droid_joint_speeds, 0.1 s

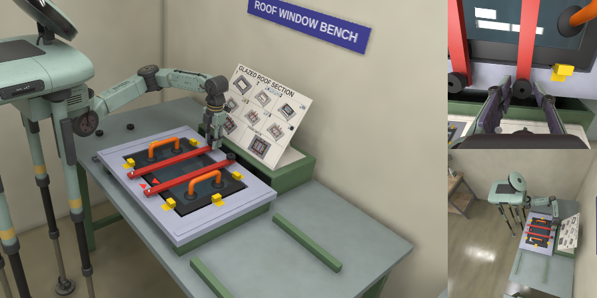R joints -9 101 77 96 -102 -102 93, 618 -332 131, 0 0 -100, 4 100 0, 42. Torso joints 603. Base. Camera -385 -1246 953, 65 55 -53, 68 -73 8

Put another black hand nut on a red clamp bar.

[0.00, 0.00, 0.00, 0.00, 0.00, 0.00, 0.00, 0.59, 0.000, 0.000, 0.000, 0.00]
